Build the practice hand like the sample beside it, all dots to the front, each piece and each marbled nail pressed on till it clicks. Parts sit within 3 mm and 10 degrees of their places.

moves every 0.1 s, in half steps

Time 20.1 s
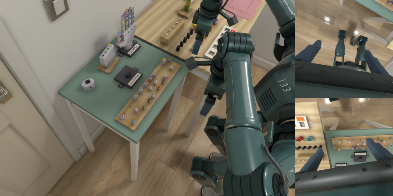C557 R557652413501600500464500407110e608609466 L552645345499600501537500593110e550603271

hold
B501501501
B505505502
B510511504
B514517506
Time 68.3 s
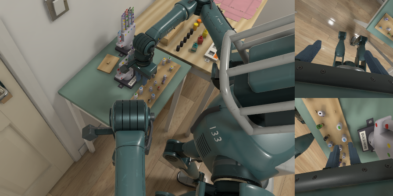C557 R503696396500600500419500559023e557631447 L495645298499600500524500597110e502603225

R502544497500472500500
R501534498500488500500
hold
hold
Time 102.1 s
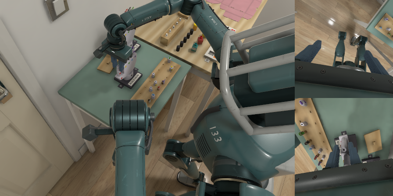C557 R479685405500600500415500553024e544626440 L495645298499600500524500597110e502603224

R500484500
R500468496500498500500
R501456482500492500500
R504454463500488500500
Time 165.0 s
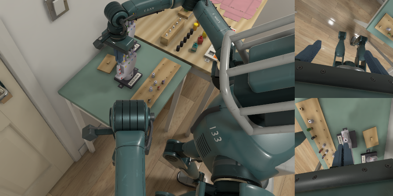C557 R480673405500600500415500553003e546621440 L495645298499600501524500597110e502603224

R502520501
R502526501
R500526500
R500520500
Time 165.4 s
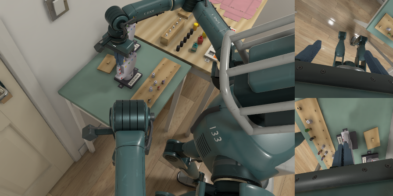C557 R480677405500600500415500553003e546623440 L495645298499600500524500597110e502603224

R500514500
R500510500
R500512500
R500512500
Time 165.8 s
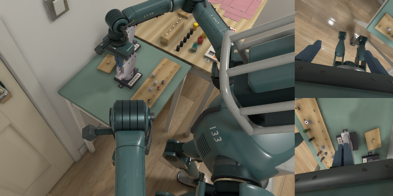C557 R480680405500600500415500553003e546624440 L495645298499600500524500597110e502603224

R502514501
R502518501
R502522501
hold
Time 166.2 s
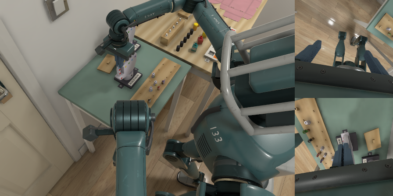C557 R480680405499600500415499553003e546625441 L495645298499600501524500597110e502603224

hold
R502516501
R502508501
R500500500
R500496500
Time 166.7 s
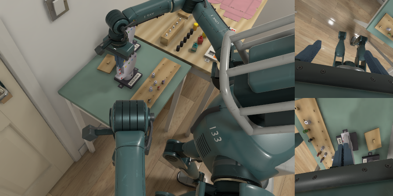C557 R480680405500600500415500553003e546625441 L495645298499600500524500597110e502603224

R500494500
hold
hold
R500494500500502500512
hold
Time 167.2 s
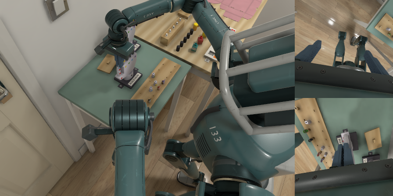C557 R480679405500600500415500553008e546625441 L495645298499600500524500597110e502603224

hold
hold
R500494500500498500500
R500478500500494500500
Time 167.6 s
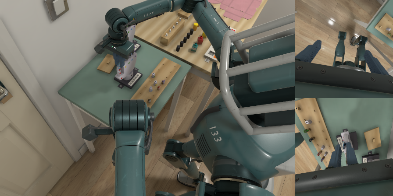C557 R480678405500600500415500552015e546624440 L495645298499600500524500597110e502603224

R504462493500486500500
R512452479500472500500
R523468458500454500500e501480494
R534500436500438500500
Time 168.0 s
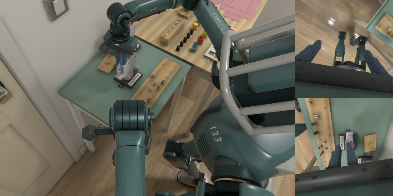C557 R484671399500600500405500530015e546621440 L495645298499600500524500597110e502603224

R542536422500426500508
R546560420500420500500
R546574420498418499500
R542582425498420499500
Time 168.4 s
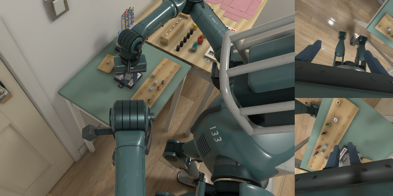C557 R493683383500600500404500473023e543624439 L495645298499600501524500597110e502603224

R537588434500430500500e465530484
R531596444500444500500e465532484
R523590462500460500500e470534484
R511574481498478499500
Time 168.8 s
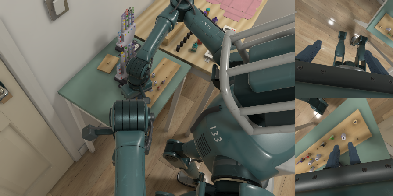C557 R499702373500600501420500440023e536631436 L495645298499600500524500597110e502603224

R504546493498490499500
R500520500
R500504500
hold
hold
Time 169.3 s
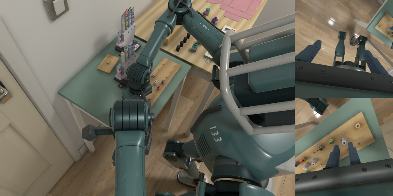C557 R499706372501600500421500438023e535634435 L495645298499600500524500597110e502603224

R500518500500498500500
R501538498
R501544498500498500500
R500536500
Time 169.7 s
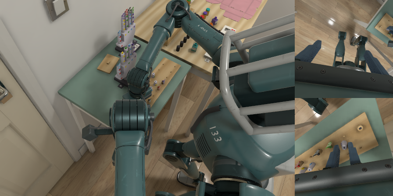C557 R499713372501600500422500437023e534638435 L495645298499600500524500597110e502603224

R500524500
R500514500
hold
hold
R500500500500500500477
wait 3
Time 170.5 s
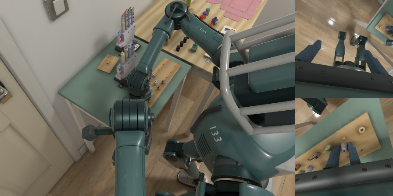C557 R499716372500600500422500437023e534639435 L495645298499600501524500597110e502603224

hold
hold
hold
hold
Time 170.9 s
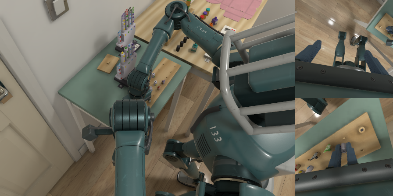C557 R499716372500600500422500437014e534639435 L495645298499600500524500597110e502603224

R500498500
R500484500500506500500
R500466500500514500500
R499440506500526500500
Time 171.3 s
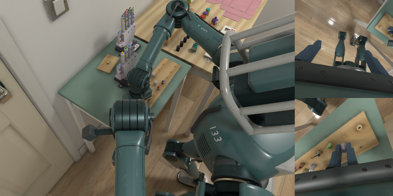C557 R499711372500600500418500443014e534638435 L495645298499600500524500597110e502603224

R497420512500534500500e520456510
R496406526500540500500
R495404539500540500500
R494406552500540500500
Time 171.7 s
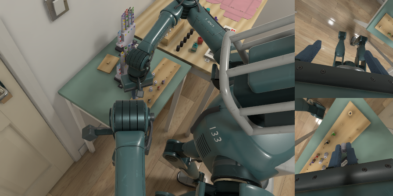C557 R498692378500600499405500467014e540629438 L495645298499600501524500597110e502603224

R494412561501540498500
R491420569501540498500
R491428578501540498500
R489434584500540500500e549484520
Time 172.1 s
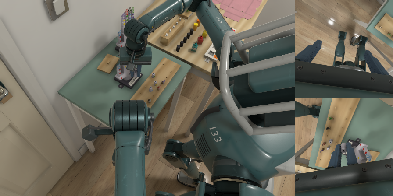C557 R497676393500600499400500496014e550625443 L495645298499600501524500597110e502603224

R490438587502540501500e545484515
R491442590503540499500e537490513
R491446593503540499500e532492510
R490448594500540500500
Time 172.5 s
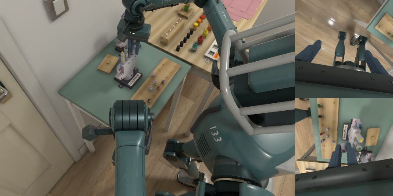C557 R495664412500600500403500525014e559622446 L495645298499600501524500597110e502603224

R488454593500540500500
R489470580502540501500
R493492563503538499500
R497516536503526499500
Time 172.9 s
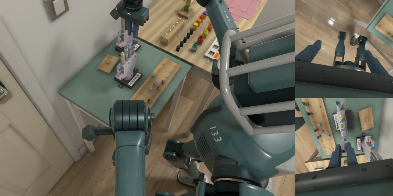C557 R493659427500600500414500550014e562622447 L495645298499600501524500597110e502603224

R499532513500512500500
R499526502500504500500
R500512500
hold
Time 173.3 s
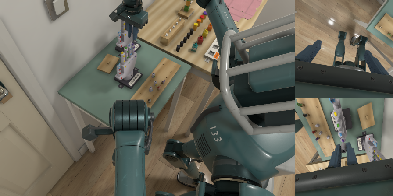C557 R493663428500600500415500553014e563624448 L495645298499600501524500597110e502603224

hold
R502512497500496500500
R502524497500492500500
R502530497
R500530500
